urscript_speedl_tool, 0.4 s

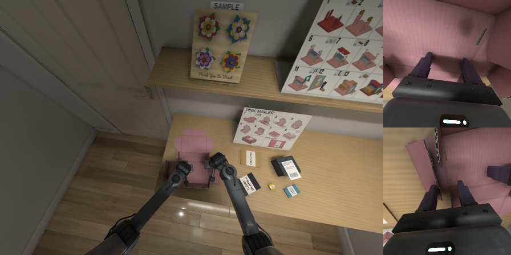R 123 886 151, -7 100 1, -100 -7 3, 50. L -41 929 152, 1 98 17, -100 0 4, 70. Base. Head 0 63. Camera 945, 0 89 45, 100 0 0

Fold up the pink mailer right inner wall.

speedl(in_tool([-0.002, -0.069, -0.099, 0.00, 0.00, 0.00]), a=5) # right
rq_move(119) # right
speedl(in_tool([0.000, 0.000, 0.000, 0.00, 0.00, 0.00]), a=5) # left
rq_move(65) # left
set_base([0.000, 0.000, 0.000])
set_head([0.00, 0.00])
